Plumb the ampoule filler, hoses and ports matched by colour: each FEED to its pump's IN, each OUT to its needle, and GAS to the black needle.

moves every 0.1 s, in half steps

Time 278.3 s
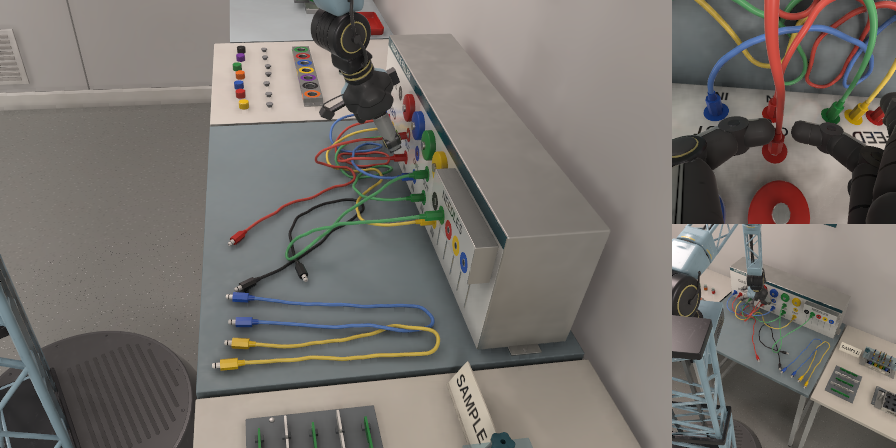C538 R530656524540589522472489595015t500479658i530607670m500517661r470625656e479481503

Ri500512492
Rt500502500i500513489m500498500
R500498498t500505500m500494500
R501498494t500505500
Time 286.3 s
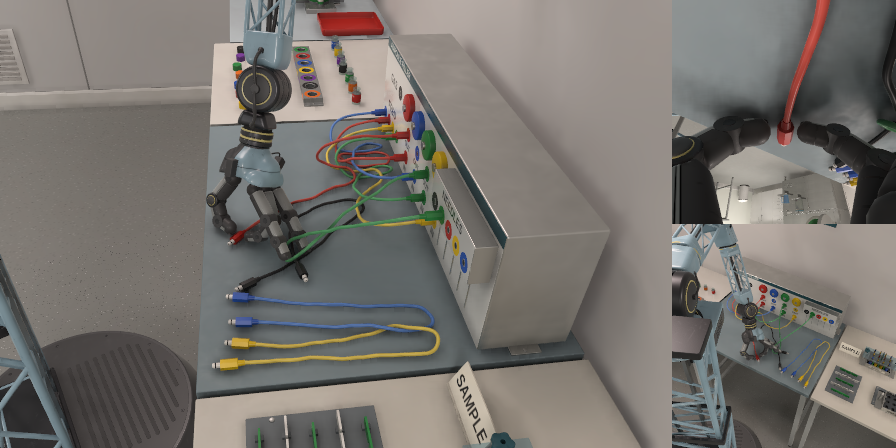C538 R457678468482591462584494446024t500475657i530627655m500522660r470625657e470508537

R504504497t500504500i500498502m500495500
Rt500503501m500495500
R504504499t500503501m500495500
Rm500495500
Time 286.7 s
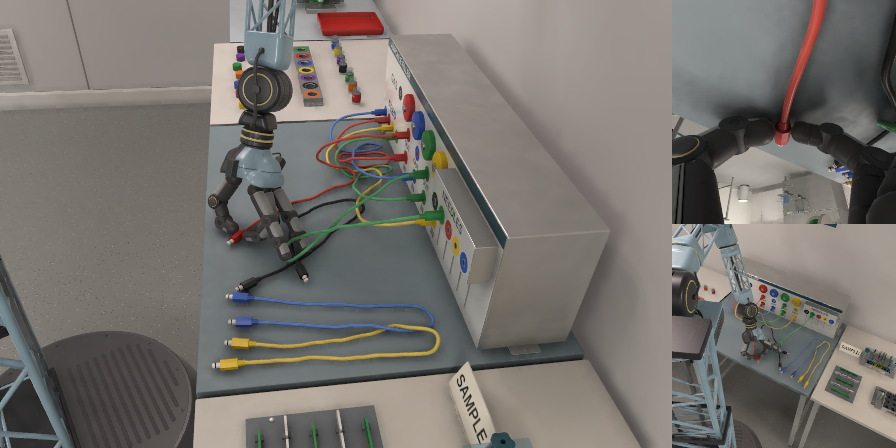C538 R458678468482591462584494446014t500479658i530627654m500517660r470625657e471508537

Rt500500501m500499500
R502504498t500506497i500495504m500488494r500497503
R502500498501500504500t500516491i500493506m500475484r500494505
R502494500t500523484m500465472r500493506
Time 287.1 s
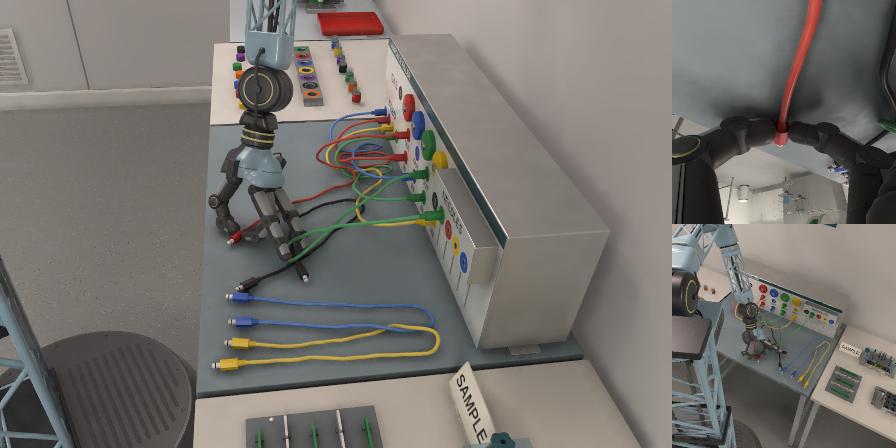C538 R458678467482591462584494446010t500480658i530627655m500513659r470623659e470508537

R500484500t500524485i500493506m500465473r500493506
R498476498i500493506r500492506
R500482498i500492506r500492506
R502492500t500521487i500492506m500468477r500492506
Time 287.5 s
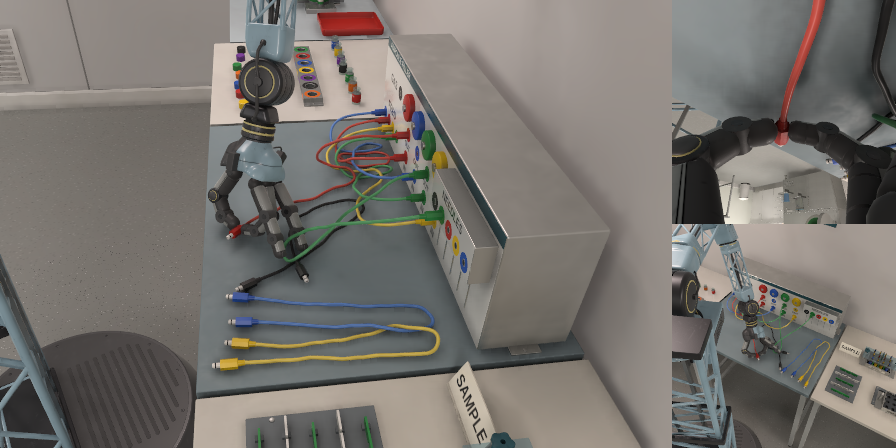C538 R458674467480591462584495445009t500482658i530619661m500514660r470613666e470504537

Rt500518489i500492506m500472481r500492505
Rt500515492i500492505m500476486r500492505
Rt500512493i500492505m500480488r500494504
Ri500492505r500494503
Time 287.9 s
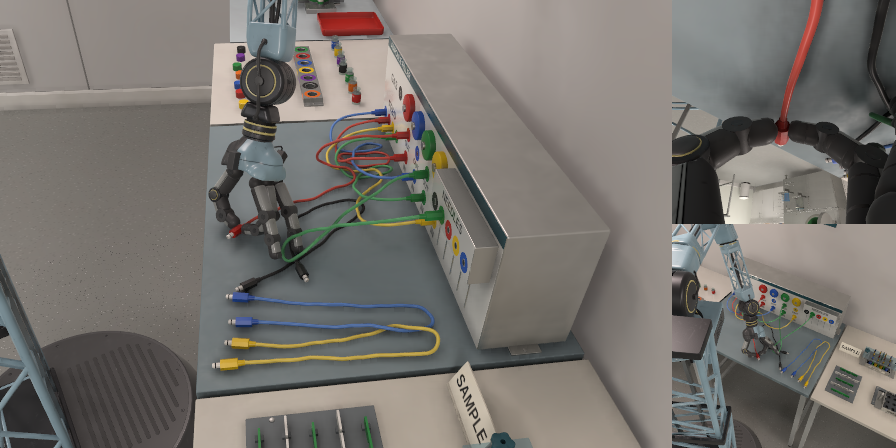C538 R458674467480590462584496445009t500481658i530610667m500514661r470605672e470504537

Rt500513493i500492505m500480488r500497501
Ri500492505r500501499
R500500500t500515491i500492504m500477485r500499500
Rt500517489i500491504m500473482r500496502
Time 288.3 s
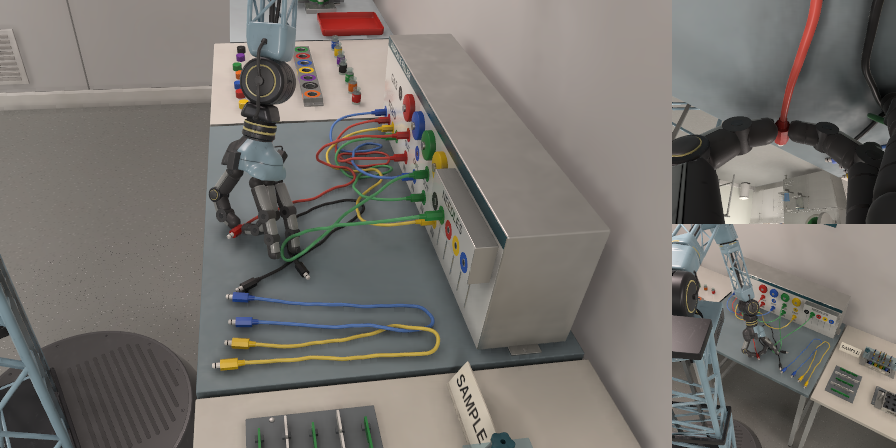C538 R458674467480590462584495445009t500481658i530604672m500514661r470603673e470504537

Rt500520488i500491504m500470479r500496502
Rt500522486m500467476r500496502
Rt500524484i500495503m500464472
R500498500t500525483m500463470
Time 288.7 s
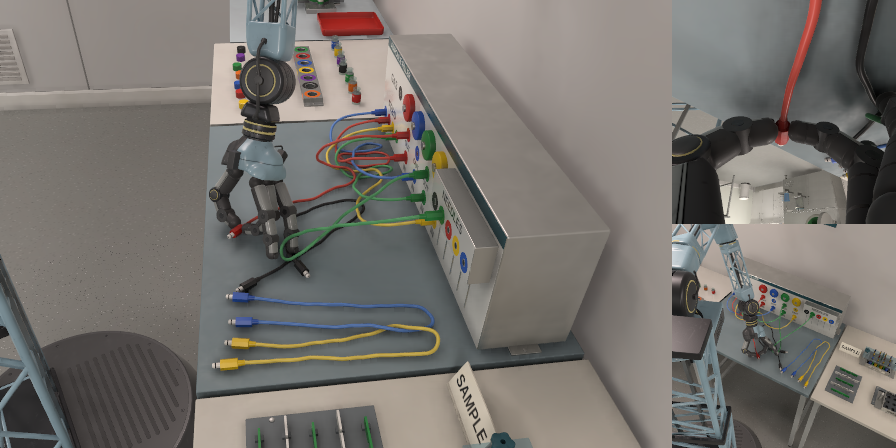C538 R458674467481590462584495445009t500482659i530600673m500514661r470597675e470504537

R498478498i500495503r500498500
R495452495500498502500t500525482m500462469
R494428491507490503500t500522485i500495502m500465474r500497501
R494410491513482504500t500519488i500492503m500469479r500492503
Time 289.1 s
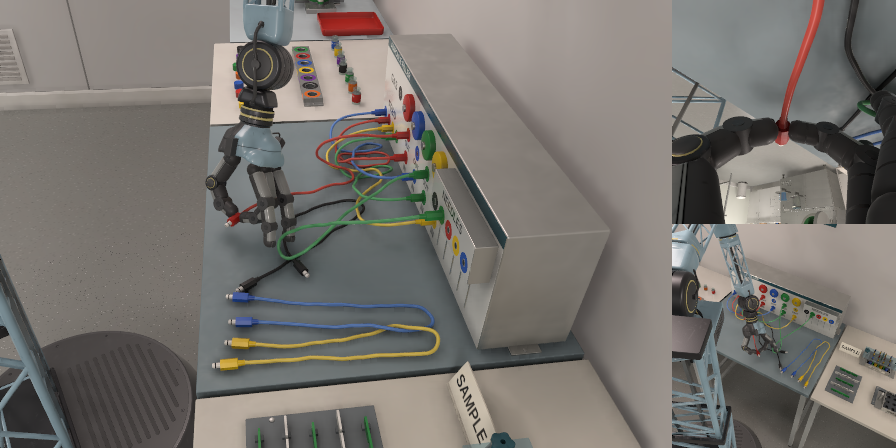C538 R458667467481591462585496447009t500482659i530596676m500514661r470595676e470494534

R496410489517472503500t500516490i500492503m500474483r500491503
R496420489519462503500i500497501r500496501
R496426489521458504500t500519488i500502499m500471480r500502499
R500430488523456504500t500521486i500504499m500468476r500505498
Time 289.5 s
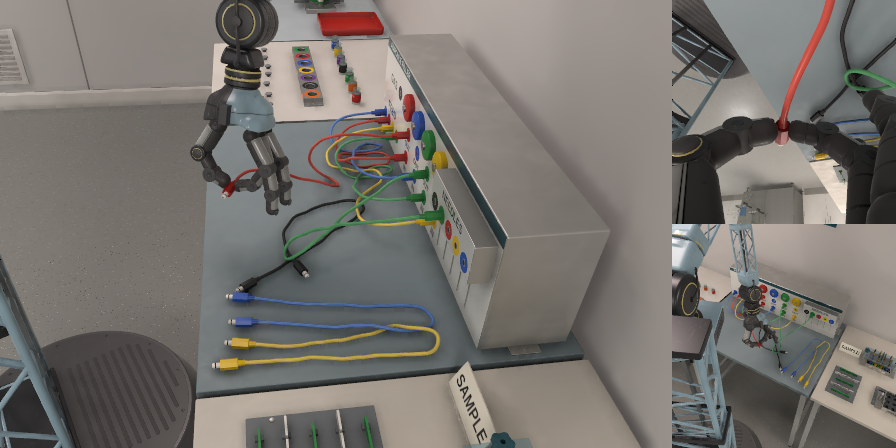C538 R457646465488595472596504473009t500482659i530589678m500514661r470588678e471468512

R513440483522456500500t500523484i500504499m500465473r500505499
R523448479522456498500t500525482i500503499m500462469r500504499
R528452478520454498500
R532462476520454496500
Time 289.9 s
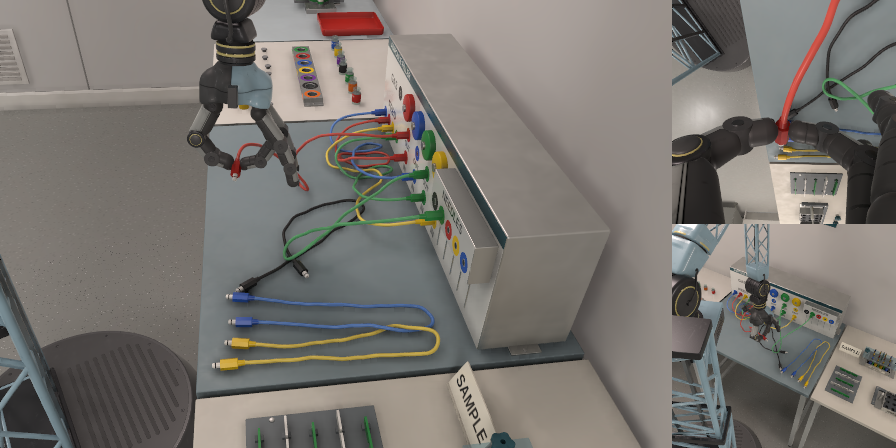C538 R461634461497599485599505509008t500482659i530593677m500514661r470594677e469451486

R538476473517454493500
R543486471517456491500e487480386
R546490473517456491500e485486387
R546492473516456489500e483492387
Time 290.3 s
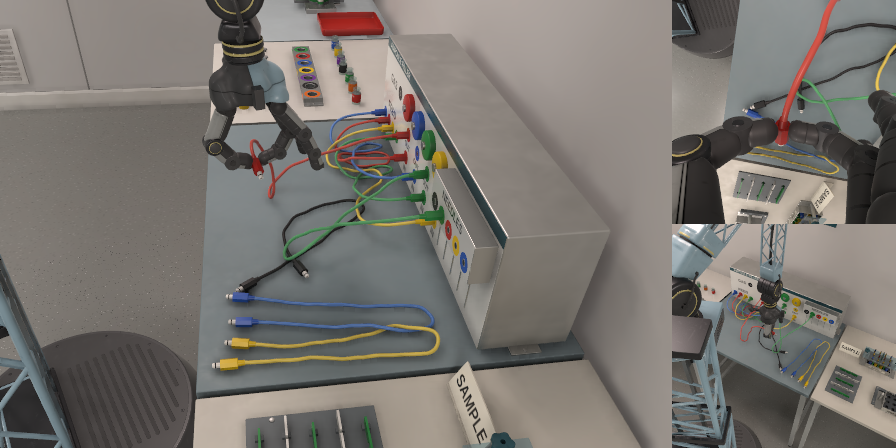C538 R470630456505600498590496543008t500482659i530594677m500514661r470594677e465445462

R544496473514456487500e481500388
R544498473512456486500e479504390
R544498475512456486500e478508394
R542498476512460486500e475512401
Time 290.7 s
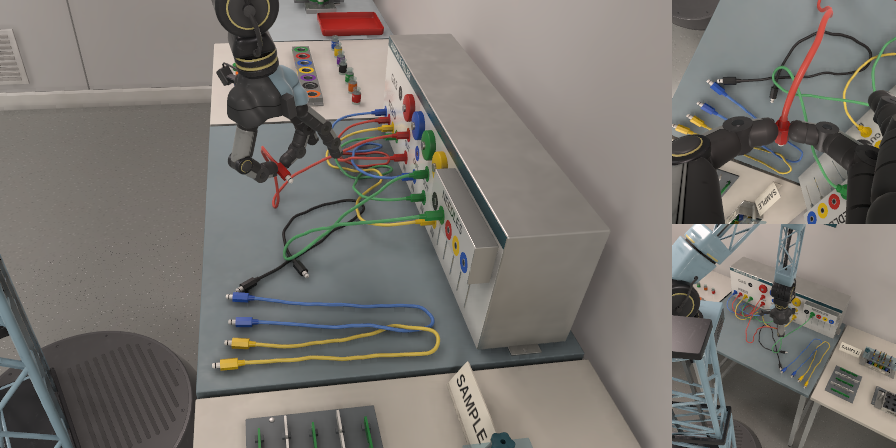C538 R480629451514598510569483570008t500482659i530594677m500514661r470594677e461445440

R540500476509464484500e474516403
R540498476509464484500e472518406
R539498478509464484500e468520406
R540498476507464482500
